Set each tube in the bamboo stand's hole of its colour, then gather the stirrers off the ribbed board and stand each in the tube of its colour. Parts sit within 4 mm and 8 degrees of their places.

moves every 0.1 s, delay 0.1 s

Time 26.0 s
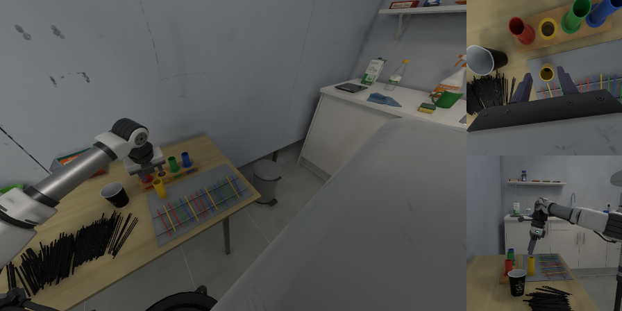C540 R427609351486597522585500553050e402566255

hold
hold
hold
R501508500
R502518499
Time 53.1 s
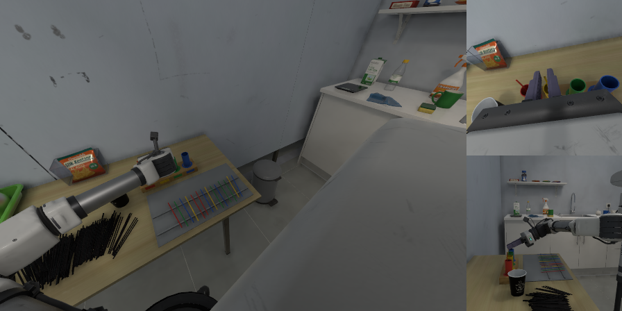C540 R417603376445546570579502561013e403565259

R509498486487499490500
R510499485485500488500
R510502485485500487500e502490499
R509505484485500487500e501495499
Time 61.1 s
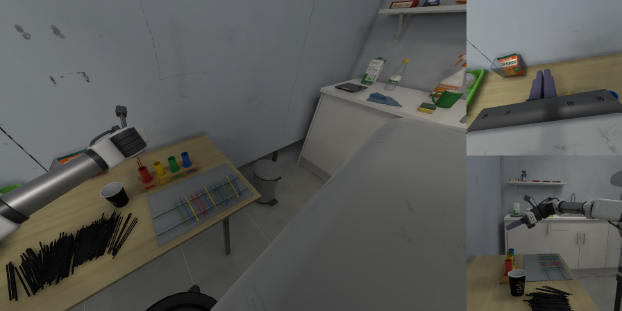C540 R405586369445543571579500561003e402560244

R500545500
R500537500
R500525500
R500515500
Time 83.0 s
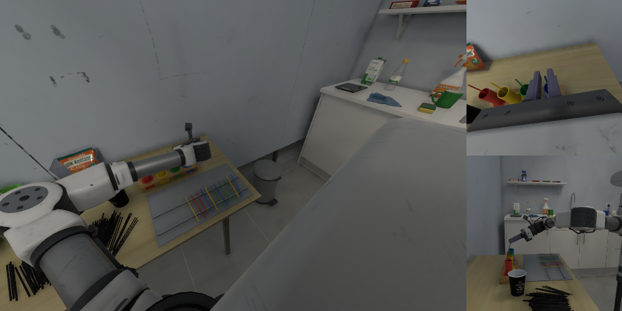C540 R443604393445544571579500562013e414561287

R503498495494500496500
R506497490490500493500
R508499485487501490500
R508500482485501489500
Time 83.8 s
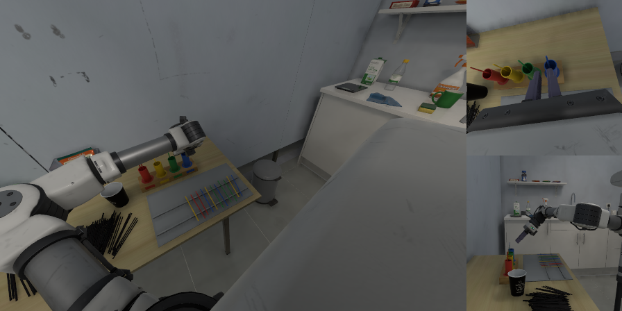C540 R447604382461577550580501560013e412558283

R502510480484501488500
R502512480484501488500
R501513480484500489500
R500514480484500489500
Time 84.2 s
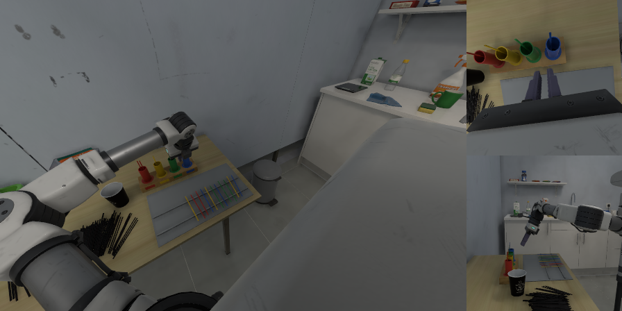C540 R448609373476592531581501559013e411561281

R499515480484500488500
R499516481484501488500
R499516481484501489500
R500516481484501489500
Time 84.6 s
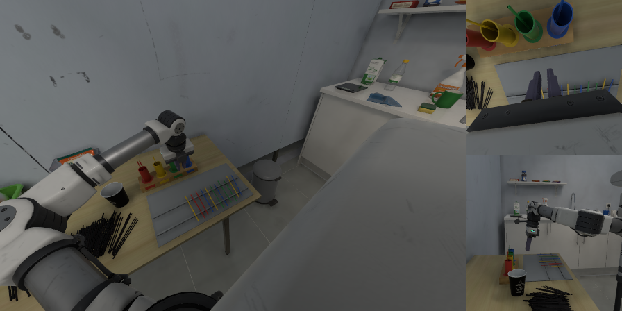C540 R448615365492599509581501558013e410565280

R500516482484500488500
R500516483484500488500
R500516484484500489500e502510506
R501516485484501489500e503502506
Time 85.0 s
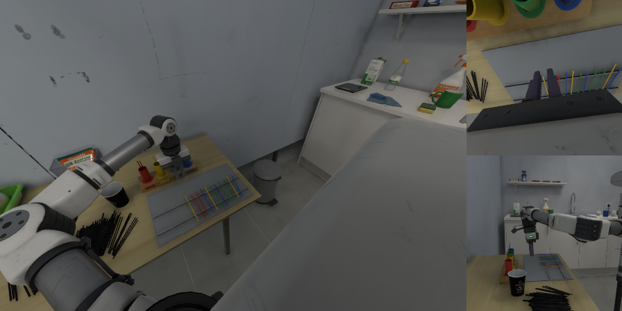C540 R448622358509599487582501558013e410571282

R501515486485501489500e504498508
R502512488486501489500e504498507
R502510490488500490500e504501508
R502509493492500494500
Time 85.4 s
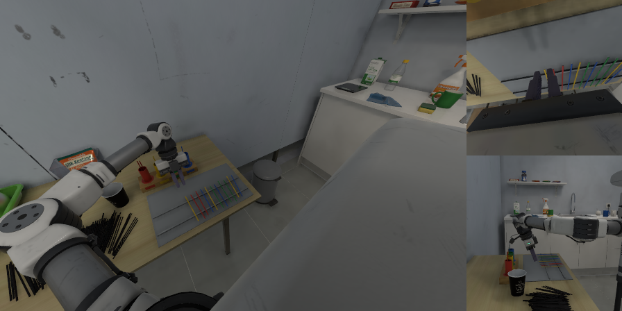C540 R448627353523592467582500557013e412570285

R502507496496500498500
R501505498
R500503499
hold
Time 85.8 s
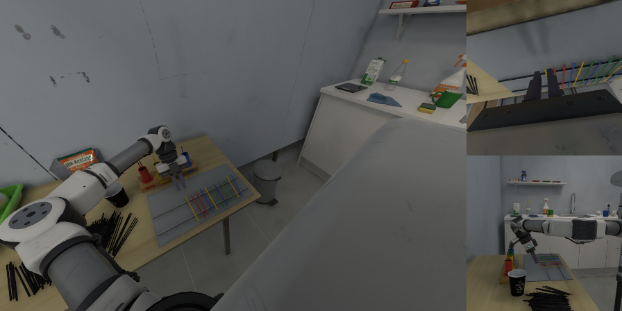C540 R449629351525590464582500557013e412571285

hold
hold
R504508495
R507516490
R507519490
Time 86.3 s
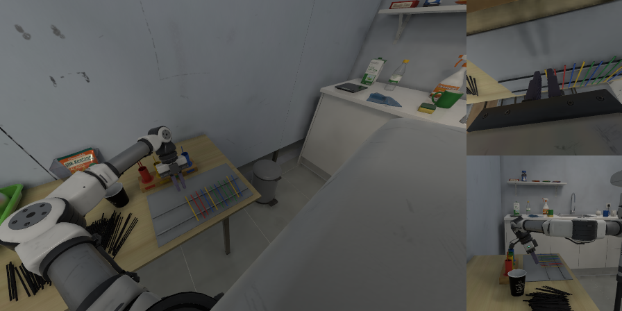C540 R450631350525590464582500557013e411573284

R504516494
R501511498
R500506499
R500502500
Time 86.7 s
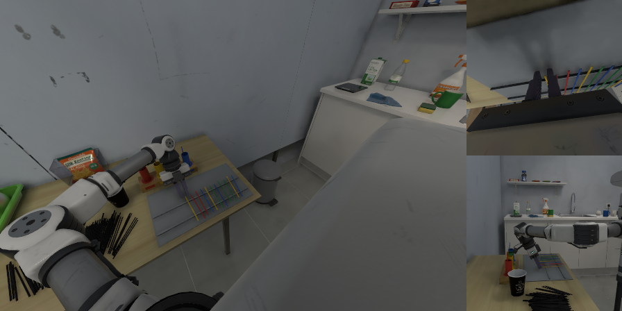C540 R451637348525590464582500557013e411576283

hold
R500501500500500499487
hold
hold
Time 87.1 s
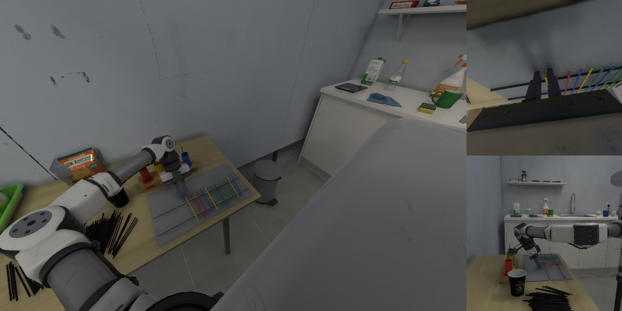C540 R451637348525590464582499557013e410576283

hold
hold
hold
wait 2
R500494501501500501500
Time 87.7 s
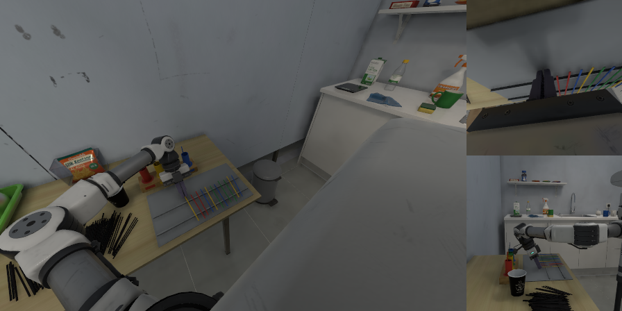C540 R451637348525590464582500557003e410576283

R499485502504500503500
R496473504508500506500
R493465507512500509500
R491460509515500511500
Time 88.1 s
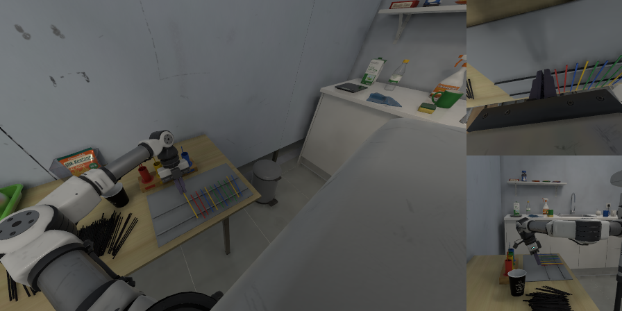C540 R450628350518595474582500557003e409569280

R490459510516499511500
R488460511516499511500
R487460512515499512500
R486460513515499512500
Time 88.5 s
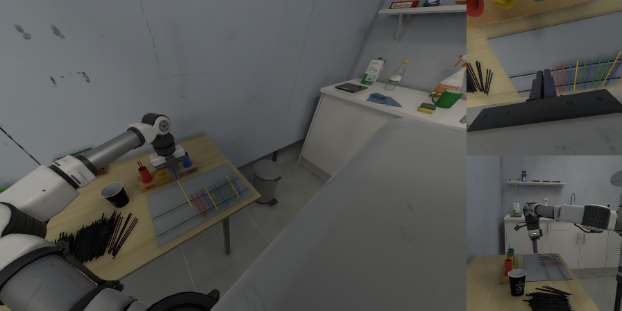C540 R444609355500600499581501558003e409557273

R486461513515500512500
R484462513516500511500
R484463514516500511500
R483464515516499511500
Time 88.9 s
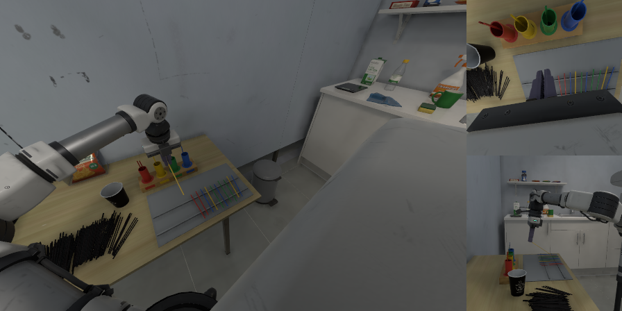C540 R438595360486597518581501558003e409547267

R484466515515499512500e500491489
R483468515515499512500e498500493
R483470514516499512500e497502492
R483472514516499512500e499496490
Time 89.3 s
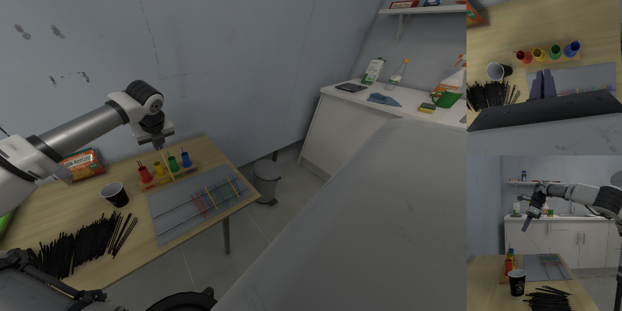C540 R431581366470587538580501560003e409545264

R484474514516500512500
R484478514516500512500
R484481513516500511500e496506493
R485485512515499511500e493516497
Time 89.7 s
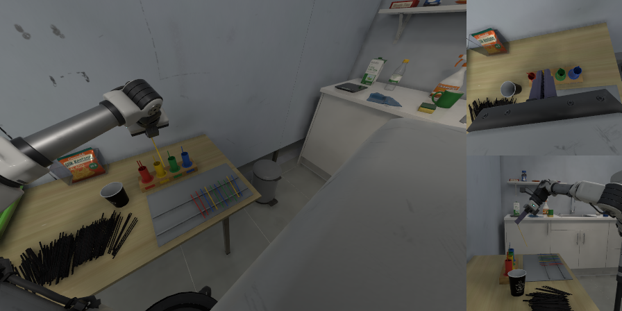C540 R424571372455568558580500561003e408544260

R486488512515499511500e493516497
R488491511515499511500e495511495
R490494508514500510500
R493498505510500508500
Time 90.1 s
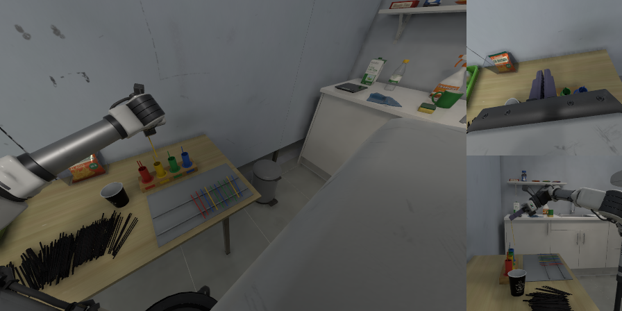C540 R420568376447550568579500561003e406549258

R496500503506500505500
R499500502
hold
hold
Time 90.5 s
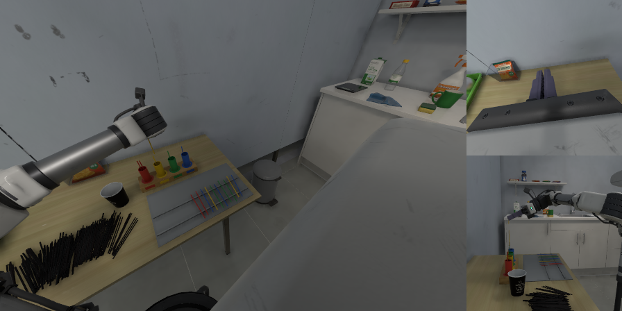C540 R419568377445544571579500561003e406550258

R500500500
R500502500
R499509500
R499518500
R499533500
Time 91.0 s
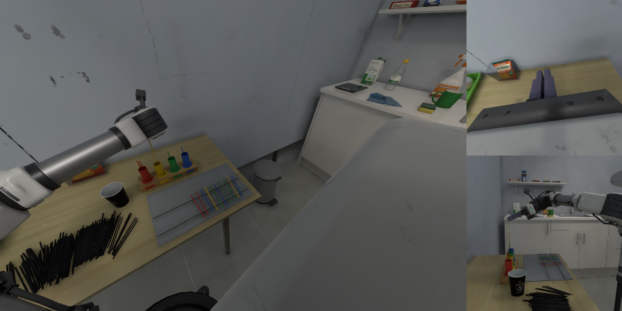C540 R418571377445544571579500561003e405552258

R500546500500500501500
R500552501e495528505
R500551501
R500545500
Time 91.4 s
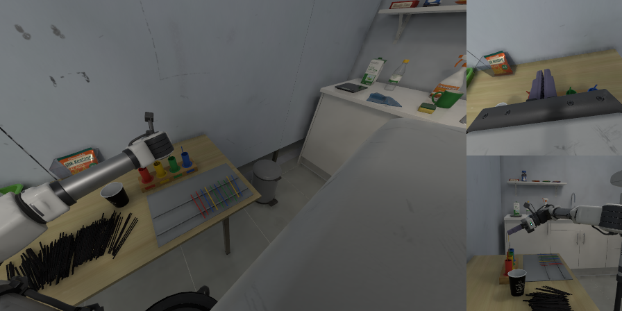C540 R419591377444543571579501561003e403562259

R500537499
R500525500
R500515500
R499507500
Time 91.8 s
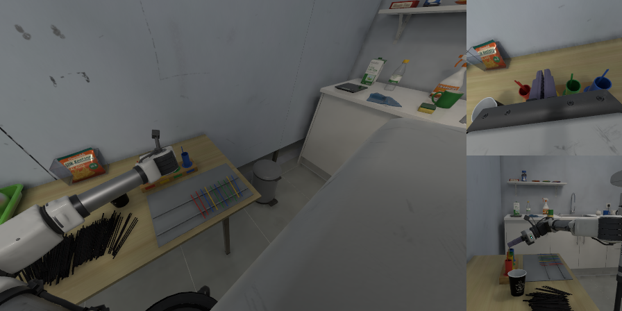C540 R419602377444543571579501561003e403568260

hold
R500501500
hold
hold
R500501500500500500510
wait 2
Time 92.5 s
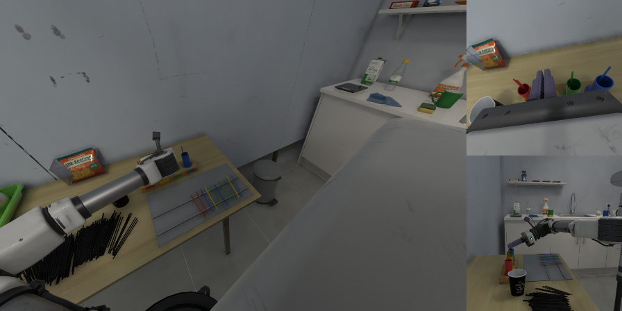C540 R419603377444543571579501561003e403568260

R499500500
hold
hold
hold
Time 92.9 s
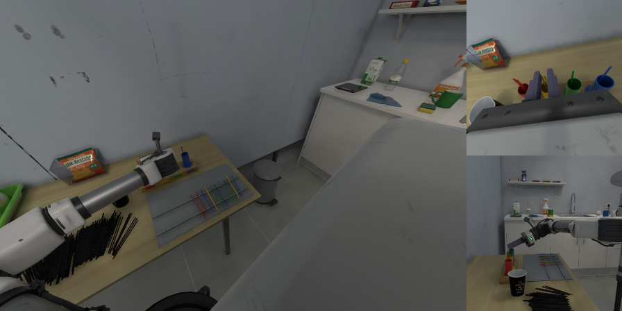C540 R418603377444543571579501561013e403568260

hold
R502499498497500498500
R505498495494500496500
R509497491491500493500
R512498488487500490500
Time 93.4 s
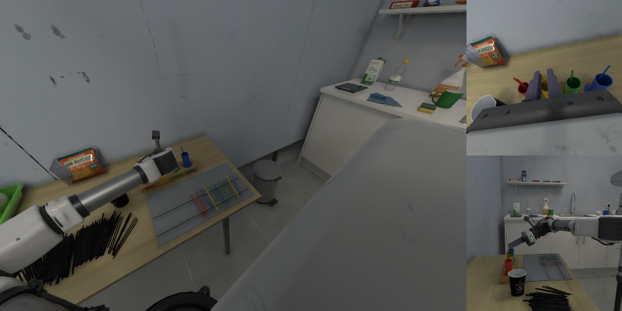C540 R420603376446549569579501561013e403565260

R514500487485500488500
R516502487484500488500e502491504
R517505488484500488500
R517507489484501488500
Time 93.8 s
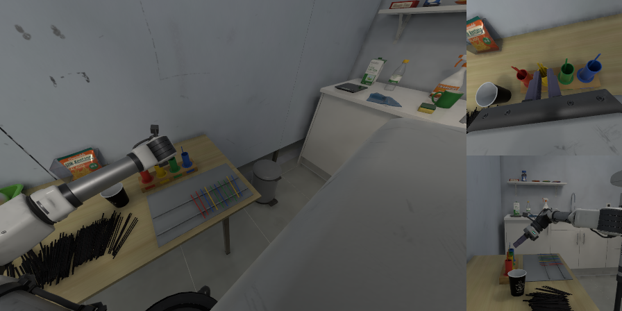C540 R427603370457573554579501561013e404561261

R517508489485501488500
R517510489485500488500
R518512490484500488500
R518513491484500488500
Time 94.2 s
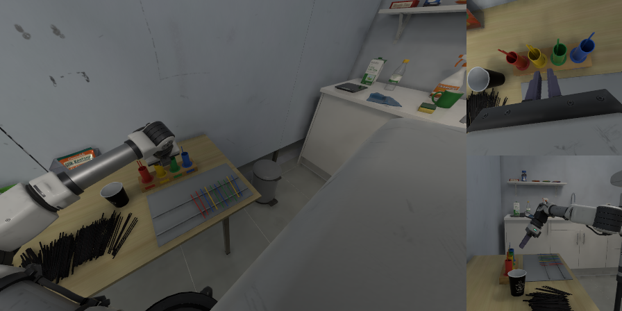C540 R433606366470587539580501560013e405560266

R517514491484500488500
R517515491484500488500
R517516492484500488500
R517516492485500488500
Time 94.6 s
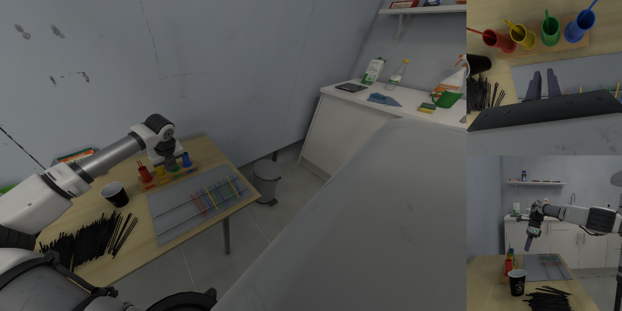C540 R440612362486597518580501560013e407563273

R516516492485500488500
R515517492484501488500
R514517492484501488500
R514516492484500488500
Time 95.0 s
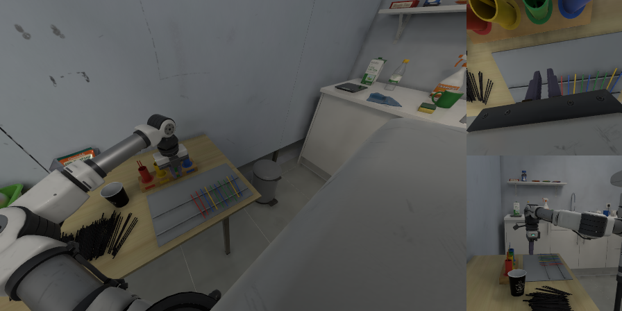C540 R447620358505600492581501559013e409568280

R513515492485500488500
R512514493485500489500e507507514
R510513493486500489500e507502513
R508510494487500491500e507500512
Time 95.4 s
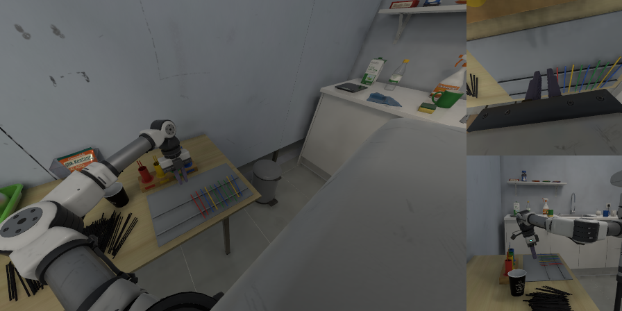C540 R452625355519595474581500559013e412572286

R505509495492501494500e505499509
R504507497e502495503
R502505498499500499500e500496499
hold
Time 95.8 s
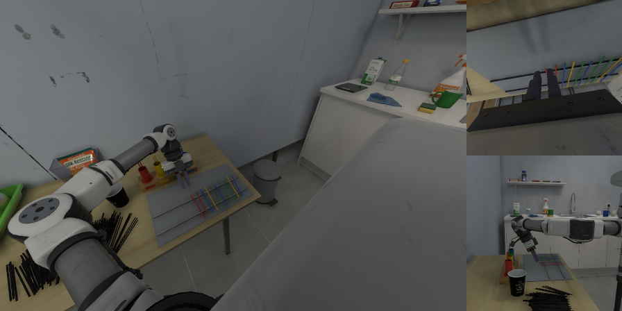C540 R454628353525590464582500558013e413571288

R500501500
hold
hold
R504509495
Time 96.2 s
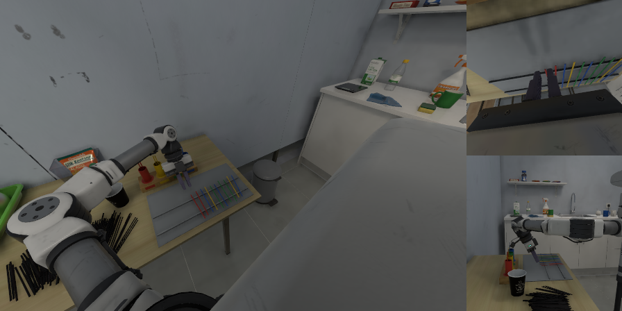C540 R454629353526590464581500558013e414571288

R508517491501500501500
R507519491
R504516494
R502511498
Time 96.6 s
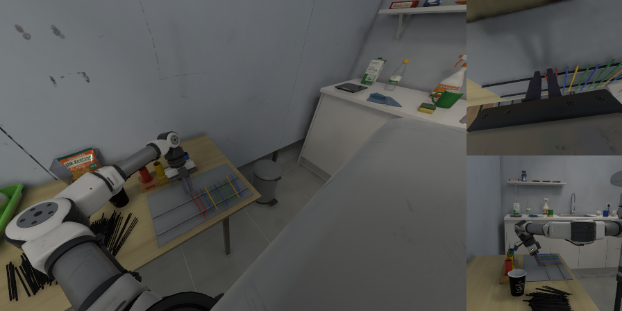C540 R457636350525590465581500558013e412574286

R500506499
R500502500
R500501500500500500487
hold
hold
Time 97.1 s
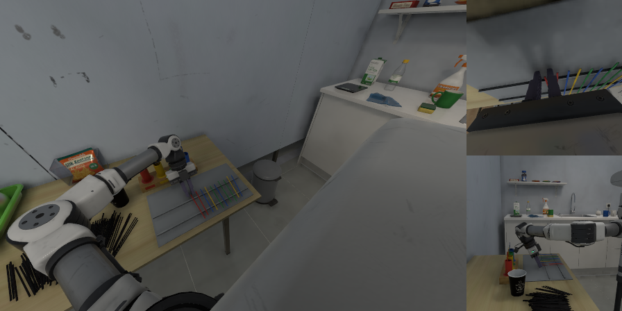C540 R457637350525590465581500558013e412575286

hold
hold
hold
R500501500
hold
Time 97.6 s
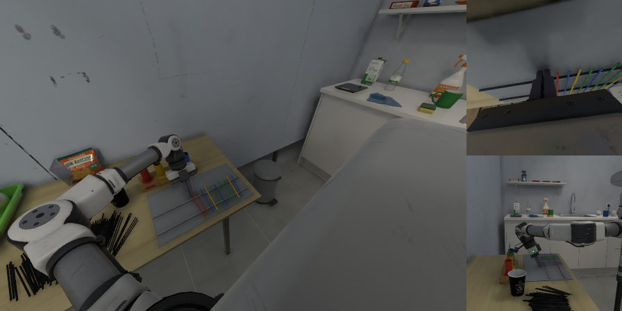C540 R457637350525590465581500558003e412575286

hold
R499494500501500501500
R497485501503500503500
R493473503508499506500
R490465505513499509500
R486461506515500511500
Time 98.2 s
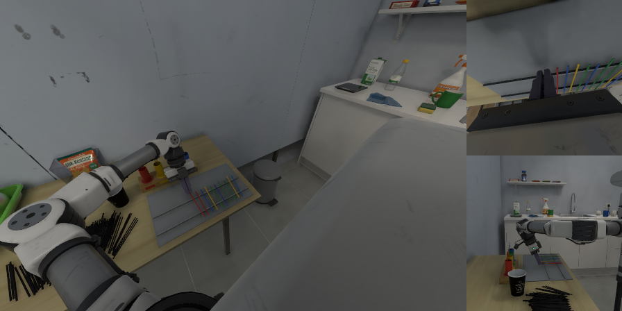C540 R454628351518595475581500559003e411567282

R484460506515500512500
R482459506515500511500
R480459507515500511500
R478460508515500512500
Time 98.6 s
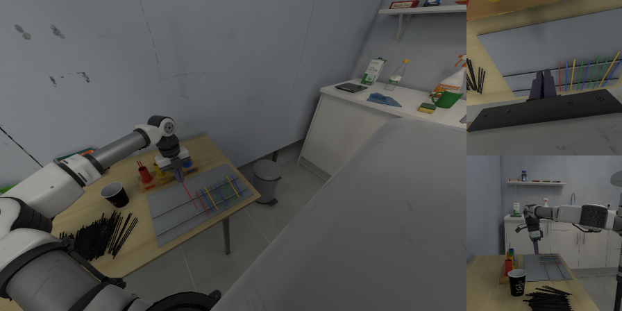C540 R448613354504600494581500559003e409555273

R477461508516499512500
R475462508516499512500
R474463508515500512500
R473465508515500512500e496495479
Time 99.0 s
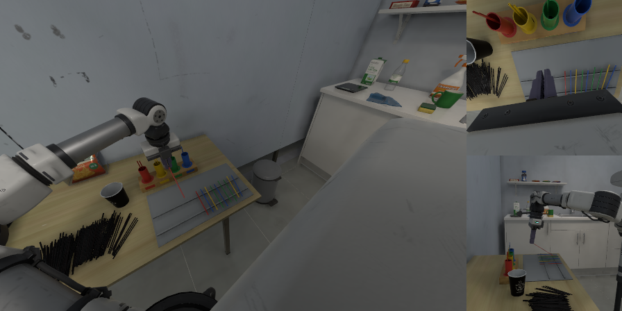C540 R436595358485597518580501560003e409546264

R473466508516500511500e495502481
R472468508516499511500e496500480
R473469508515499512500e498494480
R474472508515500512500
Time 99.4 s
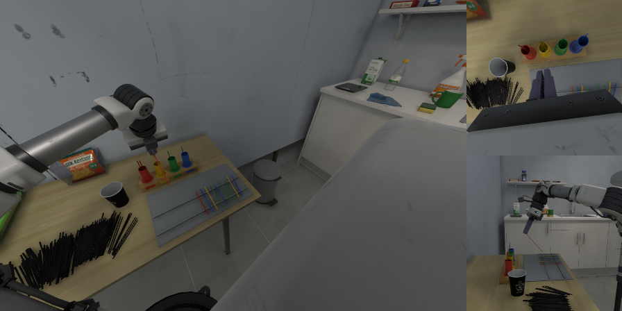C540 R427583360472589537580500561003e407545256

R474475508516500512500
R474478507516500512500
R475480507516499512500
R476484507516499512500
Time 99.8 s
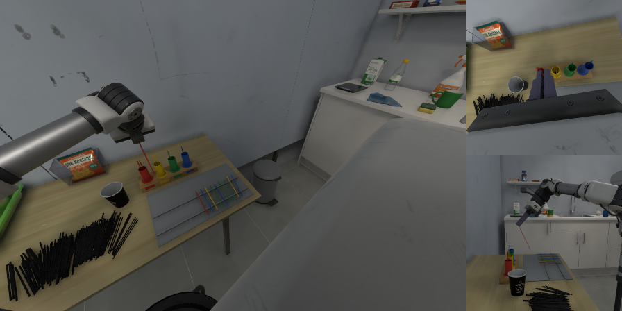C540 R416573364458572555579500561003e407544248

R477488506515500512500
R480492505514500511500
R483495504513500510500
R489498503510500507500
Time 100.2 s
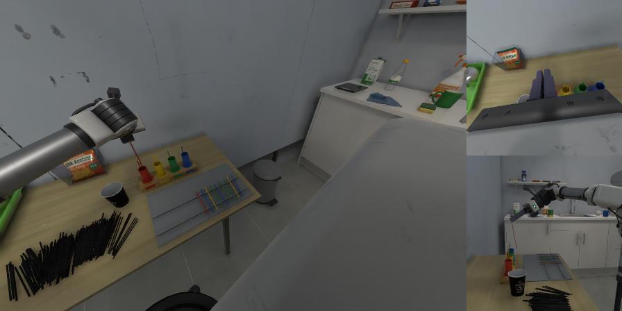C540 R407568366447552567579500561003e405548242

R493499502507500505500
hold
hold
hold
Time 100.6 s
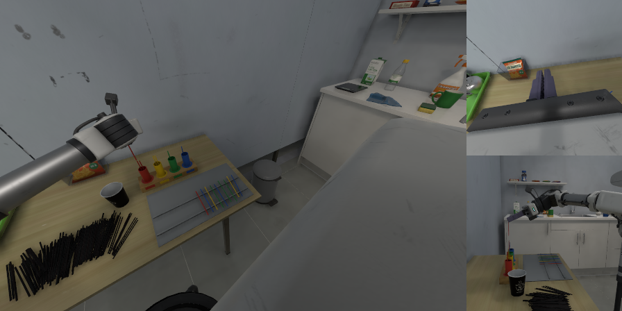C540 R404568367445543571579500561003e404550241

R500508500
R499519500
R499534500e494522500
R499546500
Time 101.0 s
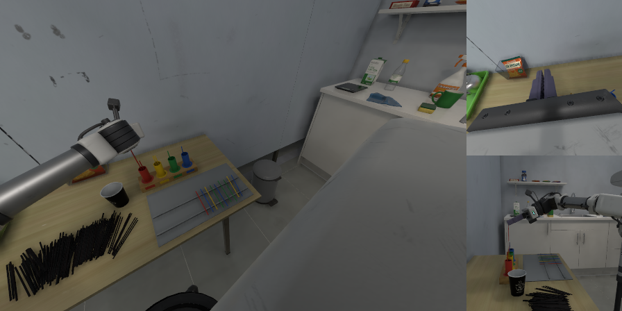C540 R404575367445543571579500561003e403554241

R500552501
R500551501
R500545500
R500537499
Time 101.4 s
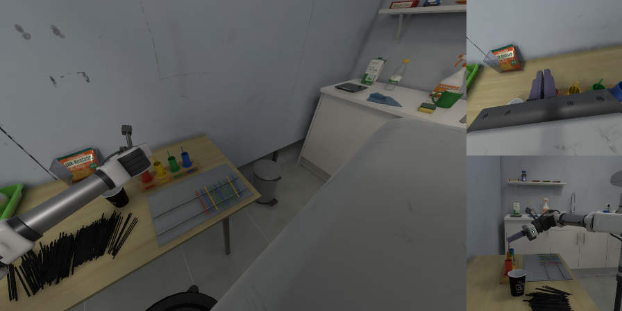C540 R404595367445542572579500561003e401566242

R500525499
R500515500
R500507500
R500503500
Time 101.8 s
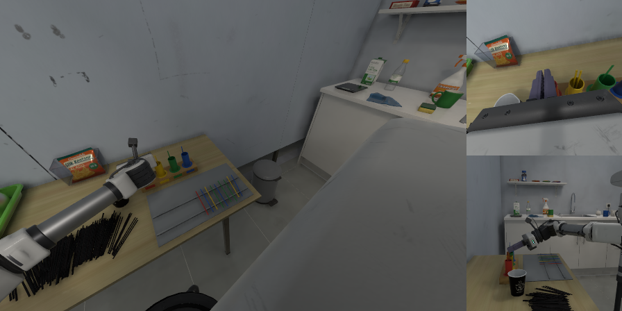C540 R404603367445543572579500561003e401570242

R500501500
hold
hold
R500501500500500500510
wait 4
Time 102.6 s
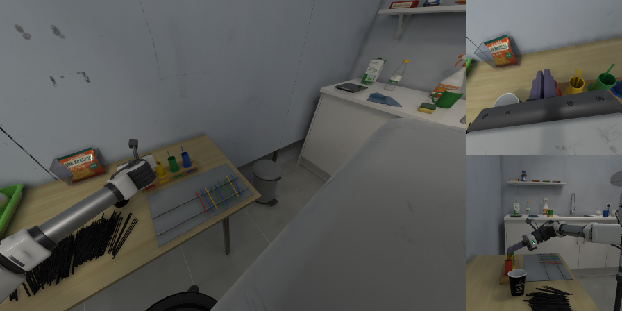C540 R404603367445542572579500561010e401571242

hold
R500499500
hold
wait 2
R502499498498500498500
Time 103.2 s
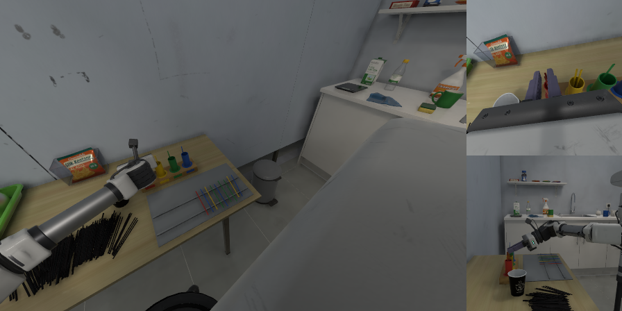C540 R404603367445543571579500561013e401571242

R505498495494500496500
R510498492490500493500
R515498490487501491500
R519500490484501489500
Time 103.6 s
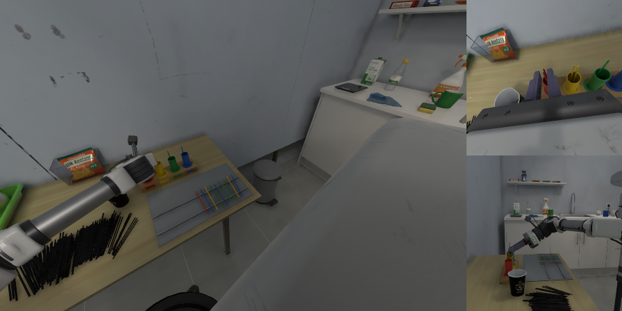C540 R409602363450558564579501561013e401564243

R521502492484501489500
R524505494484501489500e503487516
R525507495484501488500
R526508497483501488500
